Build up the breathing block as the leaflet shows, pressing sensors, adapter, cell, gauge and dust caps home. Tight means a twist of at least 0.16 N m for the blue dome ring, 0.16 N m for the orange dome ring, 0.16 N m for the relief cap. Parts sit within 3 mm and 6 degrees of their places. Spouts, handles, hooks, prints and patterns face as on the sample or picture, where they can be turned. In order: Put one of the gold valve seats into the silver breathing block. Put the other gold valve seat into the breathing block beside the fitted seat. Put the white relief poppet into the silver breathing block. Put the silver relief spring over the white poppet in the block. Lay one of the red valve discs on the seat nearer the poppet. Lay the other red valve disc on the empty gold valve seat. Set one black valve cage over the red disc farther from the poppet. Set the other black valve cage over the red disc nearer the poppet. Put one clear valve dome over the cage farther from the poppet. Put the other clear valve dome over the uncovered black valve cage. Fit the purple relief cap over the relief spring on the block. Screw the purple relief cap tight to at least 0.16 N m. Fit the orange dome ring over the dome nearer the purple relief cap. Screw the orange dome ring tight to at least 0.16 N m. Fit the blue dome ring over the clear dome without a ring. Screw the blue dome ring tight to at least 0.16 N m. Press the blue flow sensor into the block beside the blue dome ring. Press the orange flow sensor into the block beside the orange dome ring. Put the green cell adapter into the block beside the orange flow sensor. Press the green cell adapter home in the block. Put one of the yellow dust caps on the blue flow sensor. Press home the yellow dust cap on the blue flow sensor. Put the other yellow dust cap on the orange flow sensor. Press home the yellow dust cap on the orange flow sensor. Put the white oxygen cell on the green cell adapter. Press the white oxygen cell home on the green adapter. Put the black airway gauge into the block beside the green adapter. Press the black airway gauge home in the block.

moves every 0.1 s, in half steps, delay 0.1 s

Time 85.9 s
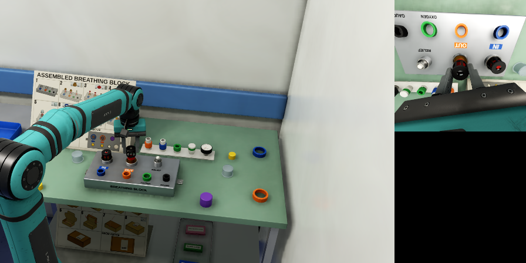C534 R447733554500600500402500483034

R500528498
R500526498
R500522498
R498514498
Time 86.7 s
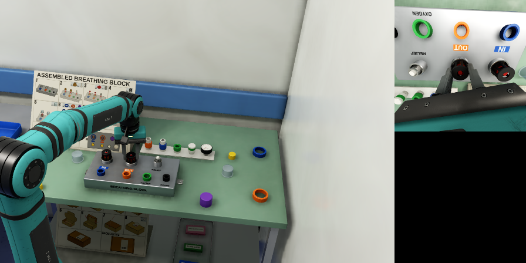C534 R447740554500600500402500483034

hold
hold
hold
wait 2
R498480498
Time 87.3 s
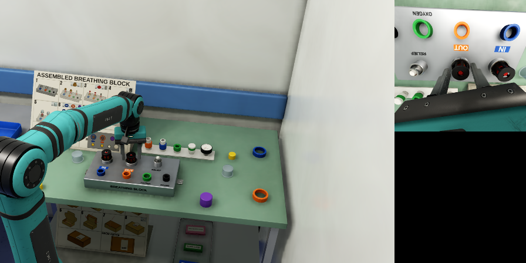C534 R447740554500600500402500483047

R498462498
R500440498
R508432499
R539448499
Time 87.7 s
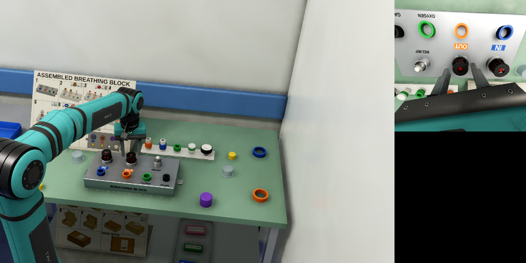C534 R447734554500600500402500483047

R575470501500500500509
R611492501
R633504503
R646510503
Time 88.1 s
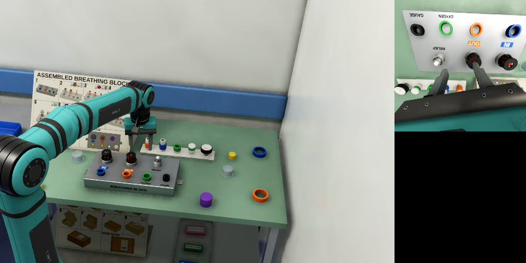C534 R459730554499600500402499483056

R650512502
R650516502
R650516502
R650518504
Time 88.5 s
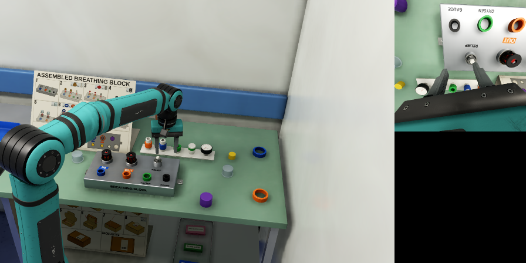C534 R483732555499600500402499483056

R650520504
R650522504
R650524502
R648526502
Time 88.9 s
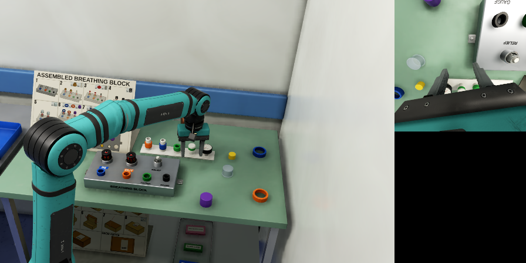C534 R507735556499600500402499483056

R646528501
R635530503
R621532503
R589530501
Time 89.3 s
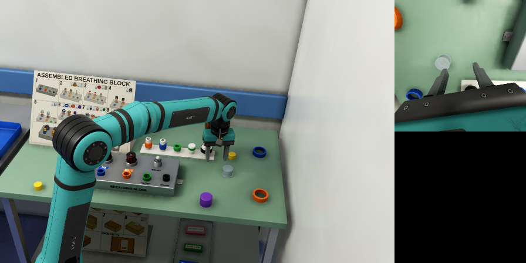C534 R530740557499600500402499483056

R559528500
R529518499
hold
hold
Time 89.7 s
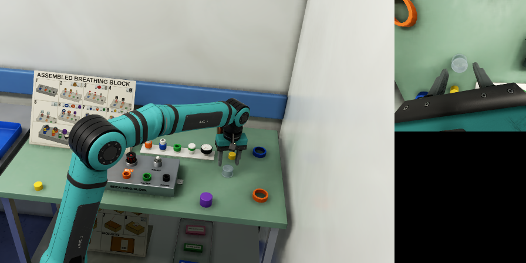C534 R540745557499600500402499483056

hold
R498506498
R498516498
R498526498
R498530498
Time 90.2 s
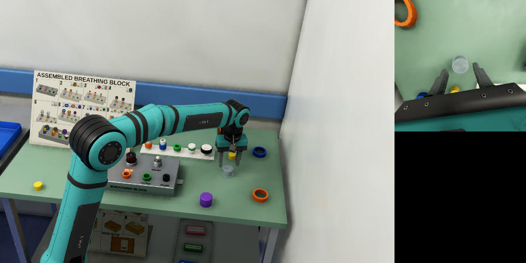C534 R540746557500600500402500483056

R498530498
R498526498
R498518498
R498510498
